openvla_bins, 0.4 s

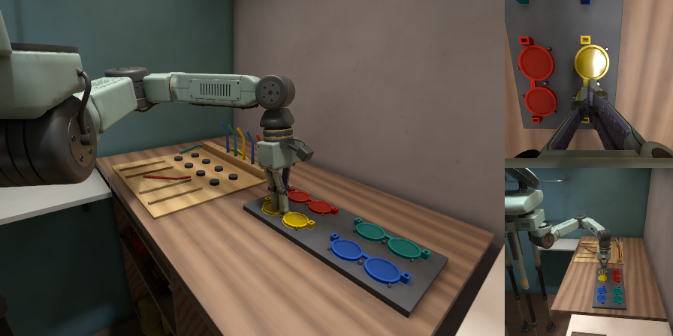R 67 81 602, 8 96 26, -76 23 -61, 0. Base. Camera 1135, 3 -93 -37

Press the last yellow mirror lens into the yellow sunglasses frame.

125 99 122 132 123 129 0 128 128 128
